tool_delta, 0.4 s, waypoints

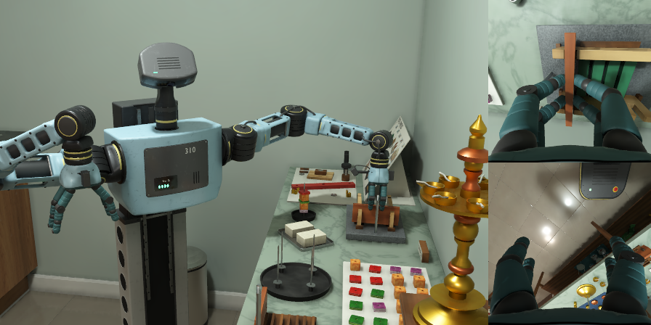R -359 481 1157, 0 100 0, 85 0 53, 112, tips 19 -66 131, 19 66 131, -19 66 131, -19 -66 131. L 441 675 1737, -3 99 -11, 18 11 98, 5, tips 19 11 129, 19 -11 130, -19 -11 130, -19 11 130. Base. Camera 776, 0 29 96, 100 0 0

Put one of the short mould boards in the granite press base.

R500500500500500500500r500500500 L499501511497499500495t500478487i500537471m500537473r500463473 B500500500
